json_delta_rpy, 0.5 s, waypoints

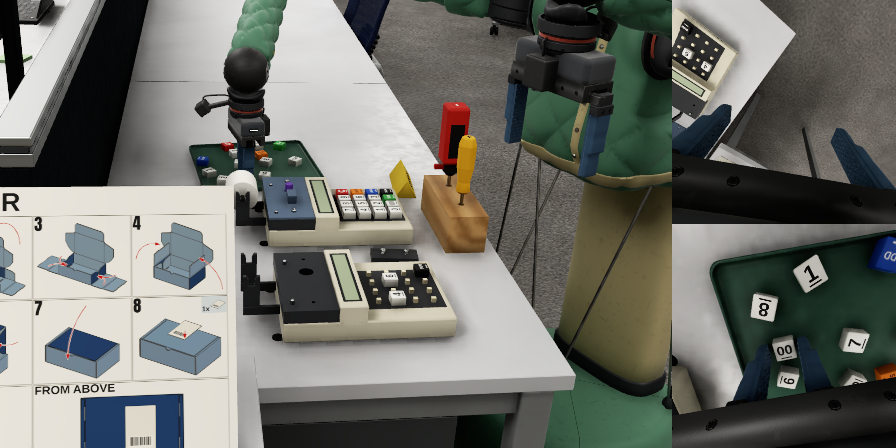R 684 -340 24, 0 0 -100, -23 -97 0, 30. L 715 466 354, 0 0 -100, 0 100 0, 110. Base. Camera 1479 1145 711, -51 -74 -43, -84 55 5

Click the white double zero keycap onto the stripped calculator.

{"right": {"position": {"x": -0.3, "y": 0.3, "z": 2.8}, "grip": 0.00}, "left": {"position": {"x": 0.1, "y": -0.1, "z": 0.0}}}
